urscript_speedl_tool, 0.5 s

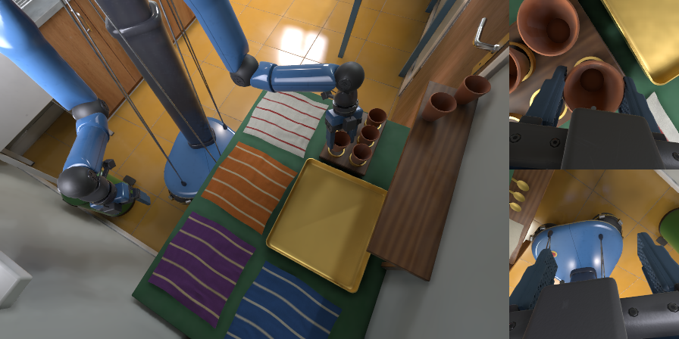R -452 715 182, 0 100 0, -96 0 -27, 94. L 227 710 382, 9 94 -33, -96 0 -29, 60. Base. Camera 796, -7 92 38, 100 8 0

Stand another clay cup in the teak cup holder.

speedl(in_tool([0.000, 0.000, 0.000, 0.00, 0.00, 0.00]), a=5) # right
rq_move(0) # right
speedl(in_tool([-0.009, -0.001, 0.023, 0.00, 0.00, 0.00]), a=5) # left
rq_move(104) # left
set_base([0.000, 0.000, 0.000])
